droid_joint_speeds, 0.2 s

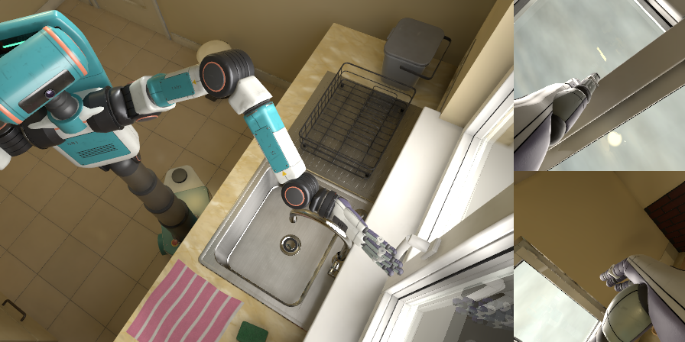R joints 98 49 -30 113 -101 74 -63, 422 -125 1766, 27 96 -10, 96 -27 -1, 93, tips 15 -10 122, 21 103 119, 4 105 123, -13 105 119, -28 101 98. L joints -29 132 -11 81 9 -41 54, 559 720 1478, 13 99 -4, -99 13 -6, 28, tips 56 -104 74, 21 -146 84, 9 -147 100, -14 -139 95, -39 -119 83. Torso joints 649. Camera 740 443 2295, -43 2 -90, 23 97 -9

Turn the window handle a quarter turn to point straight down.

[0.00, 0.00, 0.00, 0.00, 0.00, 0.00, 0.00, 0.00, 0.000, 0.000, 0.000, 0.000, 0.000, 0.000, 0.000, 0.000, 0.000, 0.000, 0.000, 0.000, 0.000, 0.000, 0.000, 0.11, 0.05, -0.20, 0.03, -0.06, 0.05, -0.18, 0.88, 0.000, 0.000, 0.000, 0.016, 0.020, 0.031, 0.000, 0.000, 0.000, -0.001, 0.006, 0.003, 0.000, 0.000, 0.000, 0.000]
